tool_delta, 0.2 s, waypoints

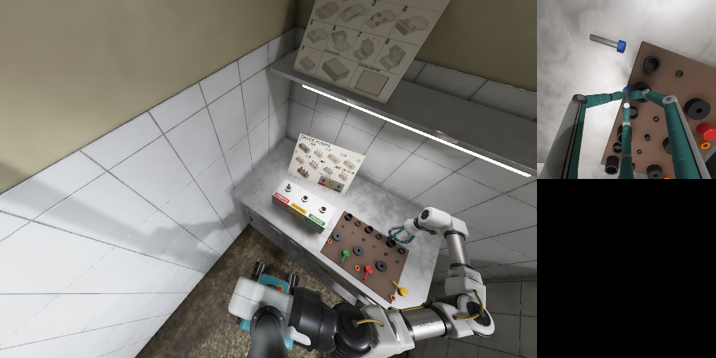R 708 1036 271, 0 100 0, -76 0 -65, 11, tips 0 -12 199, 10 6 200, -11 6 200. Base. Camera 1098, -1 84 54, 100 1 0

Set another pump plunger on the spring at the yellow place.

R500500500500500500489t500503500i496498500m504498500 B500500500
